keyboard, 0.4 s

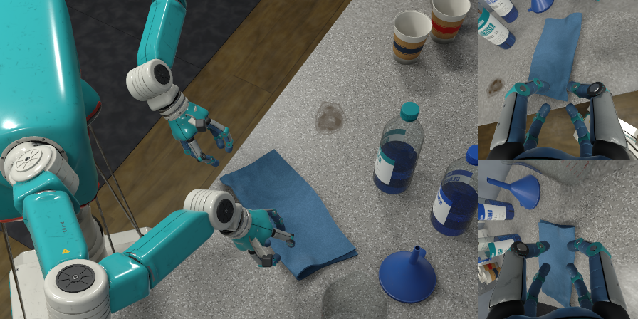R 62 1345 745, 58 81 14, -80 52 31, 40, tips 0 -27 123, 27 0 123, 0 27 123, -27 0 123. L -57 1342 957, 59 76 -27, -17 -21 -96, 40, tips 0 27 123, 27 0 123, 0 -27 123, -27 0 123. Camera 1468, -1 82 57, 100 1 0

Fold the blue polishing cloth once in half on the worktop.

R> a3 r48 x1 L> a3 r48 w1
